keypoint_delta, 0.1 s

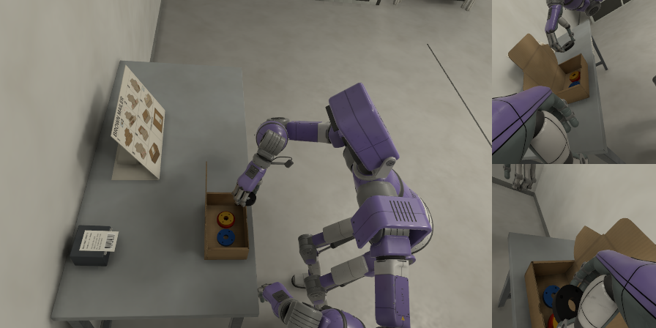R 126 1082 744, 0 100 1, -66 1 -75, 53, tips 16 13 124, 22 81 125, 4 82 126, -13 75 122. L 204 1090 371, 0 100 0, 44 0 -90, 41, tips 15 -19 124, 21 -75 125, 4 -75 125, -12 -76 121. Base. Camera 2054, 8 77 63, 99 -11 0

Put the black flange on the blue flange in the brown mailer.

R478528458487501490511500510t502539489i499477496m501485497r500499500 L500500500498500504502500496t500500500i500500500m500500500r500501500 B500500500
